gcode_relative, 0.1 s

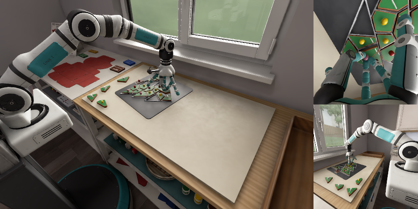R 686 -197 65, -14 -2 -99, 98 13 -14, 10, tips 0 -14 147, 102 -33 138, 8 10 146, -7 10 146, -103 -34 138. Base. Camera 50 -716 613, 56 53 -63, 64 -76 -7

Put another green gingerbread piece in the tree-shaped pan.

G91 G1 X0.0 Y-0.1 Z-2.1 A0.0 B0.0 C0.0 S0.0
